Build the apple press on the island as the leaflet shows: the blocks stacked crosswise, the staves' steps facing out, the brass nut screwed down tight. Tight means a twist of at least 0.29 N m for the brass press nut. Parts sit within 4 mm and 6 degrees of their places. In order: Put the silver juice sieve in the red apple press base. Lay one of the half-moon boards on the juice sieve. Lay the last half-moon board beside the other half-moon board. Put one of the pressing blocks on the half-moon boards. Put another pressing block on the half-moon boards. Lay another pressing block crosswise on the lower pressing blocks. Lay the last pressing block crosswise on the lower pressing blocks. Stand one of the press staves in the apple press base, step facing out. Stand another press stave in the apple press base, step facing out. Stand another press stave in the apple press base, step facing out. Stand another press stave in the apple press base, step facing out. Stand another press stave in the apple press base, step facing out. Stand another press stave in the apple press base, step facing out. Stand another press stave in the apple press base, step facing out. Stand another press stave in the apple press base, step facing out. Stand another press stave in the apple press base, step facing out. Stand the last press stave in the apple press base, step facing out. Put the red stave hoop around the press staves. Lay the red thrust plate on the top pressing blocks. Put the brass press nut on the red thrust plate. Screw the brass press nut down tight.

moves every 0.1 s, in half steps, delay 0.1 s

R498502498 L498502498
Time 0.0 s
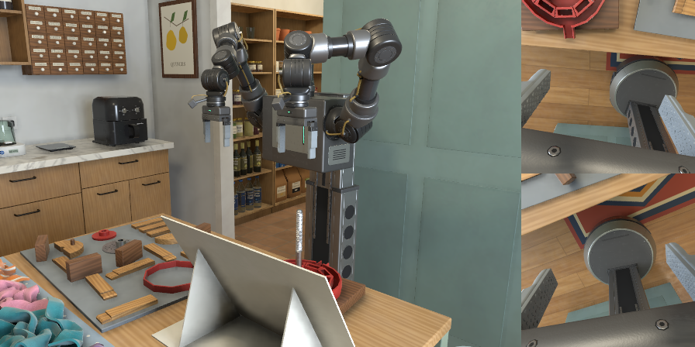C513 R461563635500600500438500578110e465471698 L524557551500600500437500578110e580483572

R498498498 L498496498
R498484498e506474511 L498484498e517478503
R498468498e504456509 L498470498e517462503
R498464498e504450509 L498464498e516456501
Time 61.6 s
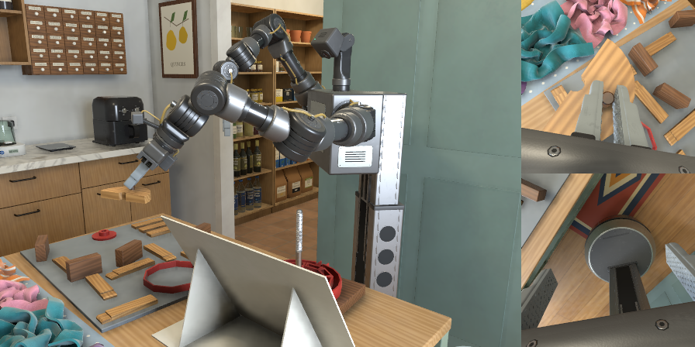C513 R470556647500600499486501599110e505463701 L426566503433574501502500600012e520539514

R496502493 L495506493 B491499521
hold
R487506507 L485506505
hold
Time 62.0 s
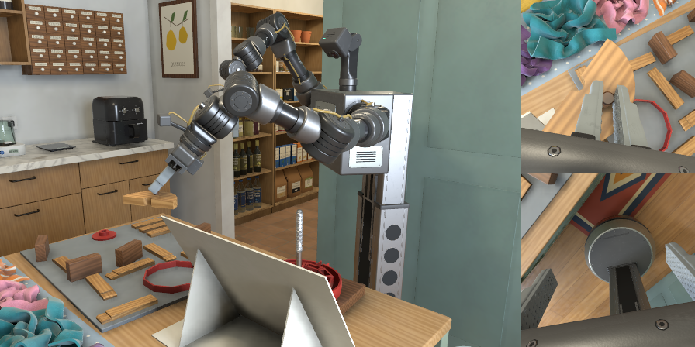C513 R474556641500600500481500598110e507463696 L438566494433574498496500600012e535539511

R497502505
hold
hold
hold
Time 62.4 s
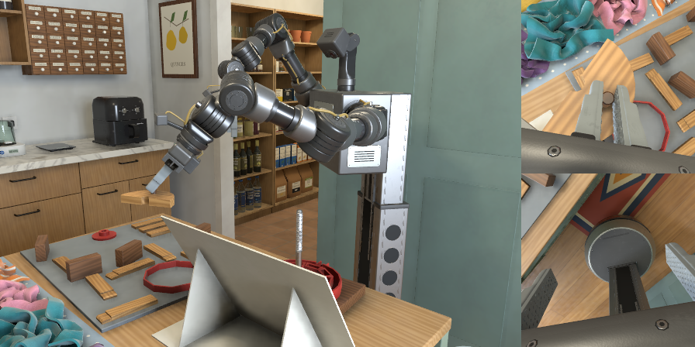C513 R474555642500600500481500598110e507463697 L438566495433574497496500600012e535539511

hold
hold
hold
hold
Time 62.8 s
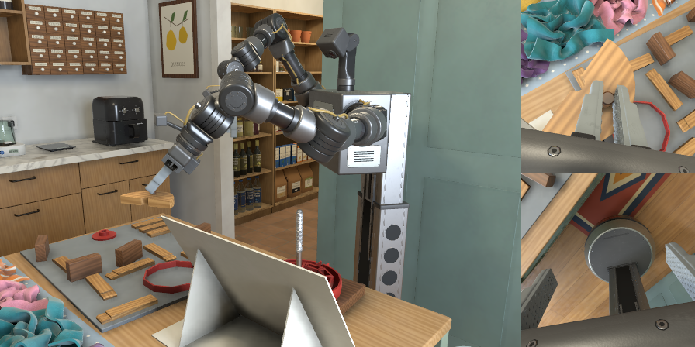C513 R474556642500600500481500598110e507463696 L437566495433574497496500600012e535539511

L504502499
L511502502500502500500
L526500509e548498476
L542498514500506500500e565492469
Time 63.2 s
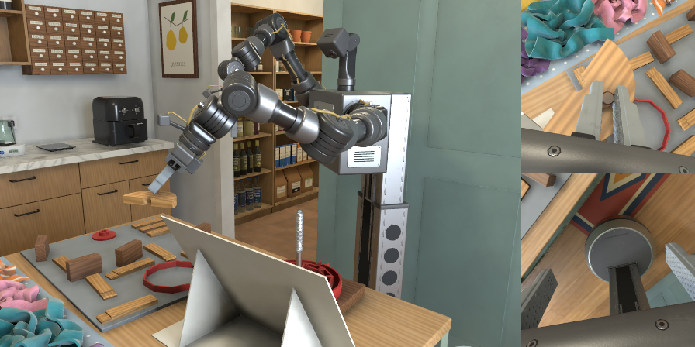C513 R474556642500600500481500598110e507463696 L440566496433574498497500600012e538539509

L563496518500506498500e586490462
Re507488507 L578494521500508498500e598486462
L593492526502510498500e613484463
L602494530502512500500e620490468
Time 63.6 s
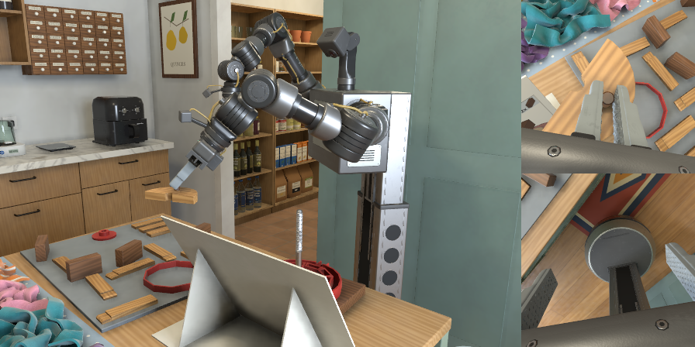C513 R474556642500600500481500598110e507463696 L452565499433574500501501600012e549537504

L609494533502512500500
L613494532502512498500
L613492532502512498500
L611492533502512498500
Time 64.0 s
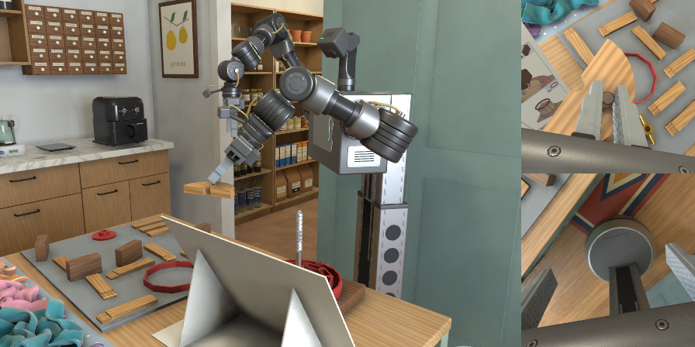C513 R474556642500600500481500598110e507463697 L474563506434575505508500600012e570537500

L611492533502512500500
L611492533500512500500
L611492533500512500500
L611494533502514500500
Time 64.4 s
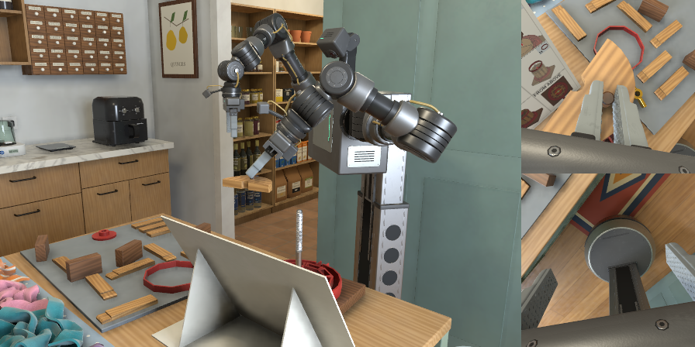C513 R474556642500600500481500598110e507463696 L499561513434575511516500599012e596536500

L606500532502512500500
L602508530502512500500e638482546
L589524527500510500500e633480553
L578538523500510500500e621490555
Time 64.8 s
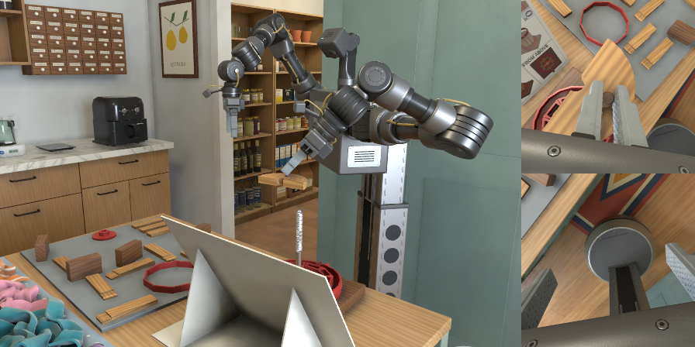C513 R474556642500600500481500598110e507463696 L519562519435575516523500597012e619534507

L563558520500508500500
L550576514500506500500
L536596509500504500500
L526604507
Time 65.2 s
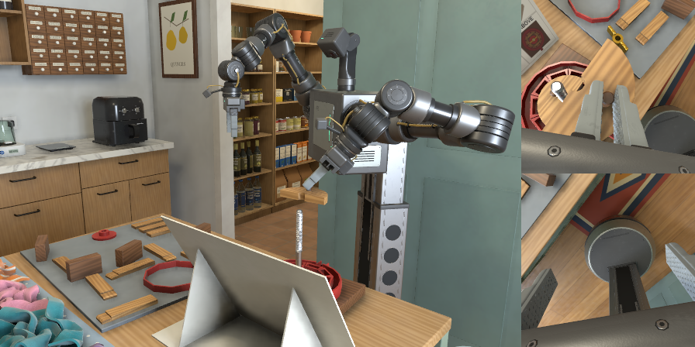C513 R474556642500600500481500598110e507463697 L529574522436574518527500596012e631535513

L519610504500502500500e546528527
L515610503500502500500e535530522
L509602496e526528515
L504594491
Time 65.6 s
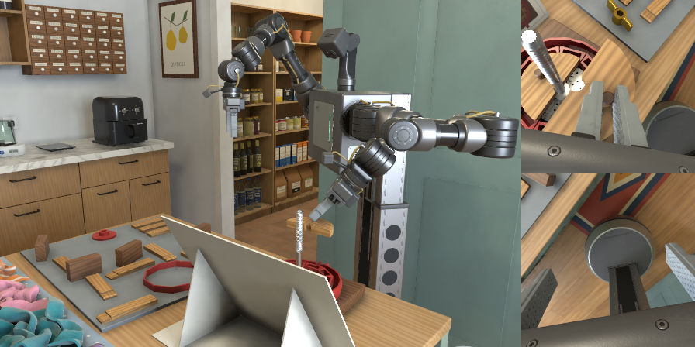C513 R474556642500600500481500598110e507463697 L533595523436574520529500596012e637540517

L497578486500500500500
L493564485
L491546484
L489532484
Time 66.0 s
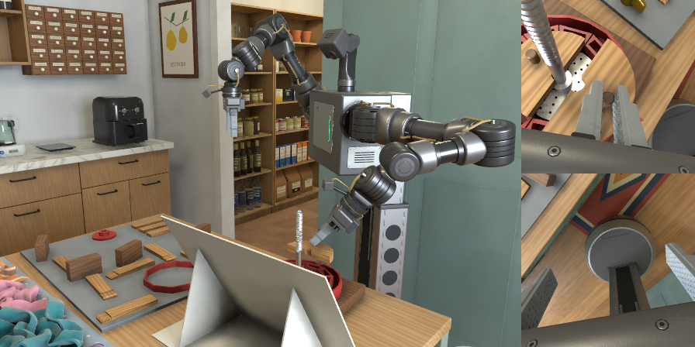C513 R474556642500600500481500598110e507464697 L533609521436574520529499596012e636543516

L489520488
L492512491
L495508497
hold
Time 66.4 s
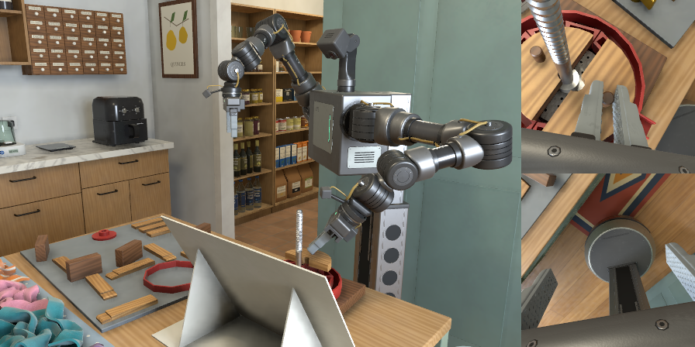C513 R474556642500600500481500598110e507464697 L532613519436574520529499596012e634544515

L498502500
hold
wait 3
L498502502
hold
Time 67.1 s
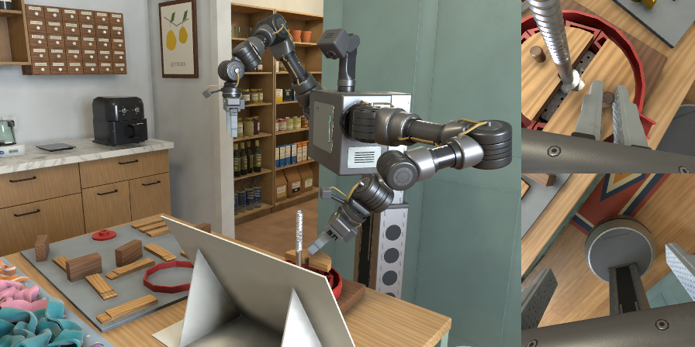C513 R474556642500600500481500598110e507464697 L532613519436574520529499596012e633544514

L496502503
hold
hold
hold
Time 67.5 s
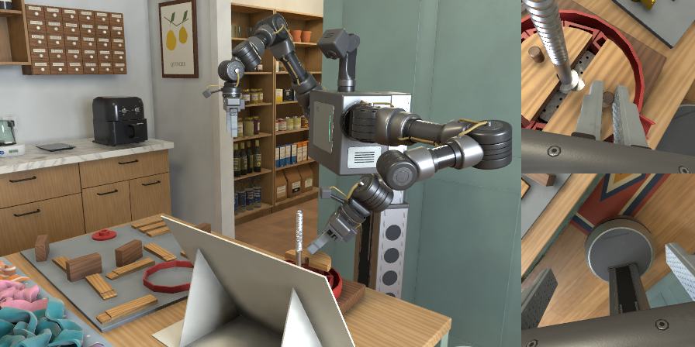C513 R474556642500600500481500598110e507464697 L532613519436574520529499596012e633544514

hold
L496504499
L493508495
L489512494
L486514493500498500500
L486514493
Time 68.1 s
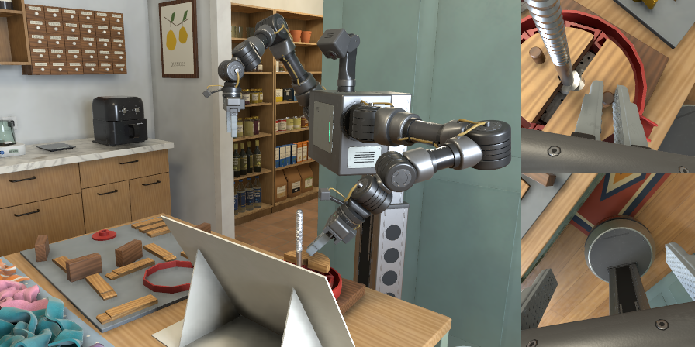C513 R474556642500600500481500598110e507464697 L530614518436574520529499596012e632544513

L486516493
L486516493500498500500
L487514495e502510502
L489514496
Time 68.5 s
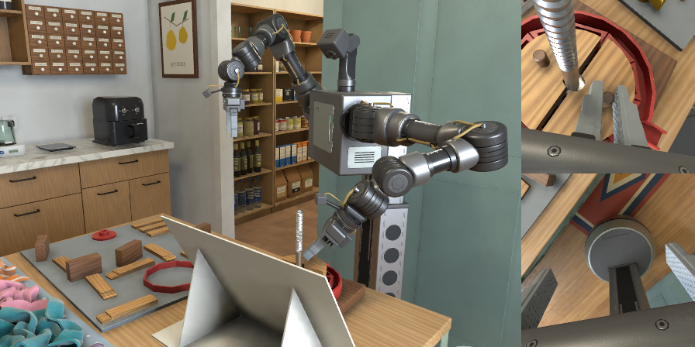C513 R474556642500600500481500598110e507464697 L528616517435574519528499596012e629545512

L493512497
L498510498
L498508498
hold
